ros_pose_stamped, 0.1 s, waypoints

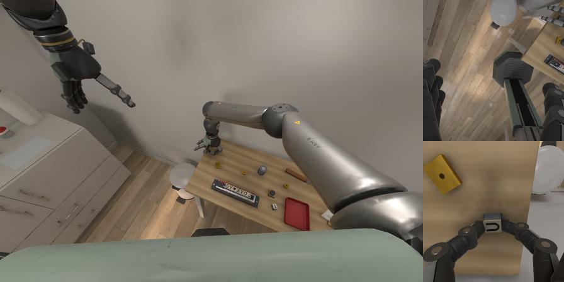R 591 -29 26, 0 -2 -100, 37 93 -2, 18, tips 0 -20 145, 23 100 131, 0 16 146, -23 101 130. L 489 301 464, 0 0 -100, 0 -100 0, 126, tips 0 76 145, 23 -74 147, 0 -74 147, -23 -74 147. Base. Camera 131 -1 728, 61 -3 -79, -4 -100 0
right_pose: {position: {x: 0.5911, y: -0.0288, z: 0.0257}, orientation: {x: 0.186, y: 0.983, z: -0.011, w: 0.000}}
right_gripper: {position: 0.0183}
right_thumb: {thumb_x: 0.0000, thumb_y: -0.0196, thumb_z: 0.1448}
right_index: {index_x: 0.0230, index_y: 0.1000, index_z: 0.1311}
right_middle: {middle_x: 0.0000, middle_y: 0.0164, middle_z: 0.1462}
right_ring: {ring_x: -0.0230, ring_y: 0.1010, ring_z: 0.1303}
left_pose: {position: {x: 0.4887, y: 0.3013, z: 0.4636}, orientation: {x: 1.000, y: 0.000, z: -0.001, w: 0.001}}
left_gripper: {position: 0.1261}
left_thumb: {thumb_x: 0.0000, thumb_y: 0.0757, thumb_z: 0.1449}
left_index: {index_x: 0.0230, index_y: -0.0741, index_z: 0.1465}
left_middle: {middle_x: 0.0000, middle_y: -0.0741, middle_z: 0.1465}
left_ring: {ring_x: -0.0230, ring_y: -0.0741, ring_z: 0.1465}
base: {forward: 0.0000, left: 0.0000, turn_left: 0.000}

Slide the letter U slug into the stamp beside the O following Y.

right_pose: {position: {x: 0.5858, y: -0.0292, z: 0.0401}, orientation: {x: 0.186, y: 0.983, z: -0.011, w: 0.000}}
right_gripper: {position: 0.0026}
right_thumb: {thumb_x: 0.0000, thumb_y: -0.0126, thumb_z: 0.1428}
right_index: {index_x: 0.0230, index_y: 0.0896, index_z: 0.1391}
right_middle: {middle_x: 0.0000, middle_y: 0.0071, middle_z: 0.1431}
right_ring: {ring_x: -0.0230, ring_y: 0.0902, ring_z: 0.1383}
left_pose: {position: {x: 0.4888, y: 0.3014, z: 0.4635}, orientation: {x: 1.000, y: 0.000, z: 0.000, w: 0.000}}
base: {forward: 0.0001, left: 0.0001, turn_left: 0.000}
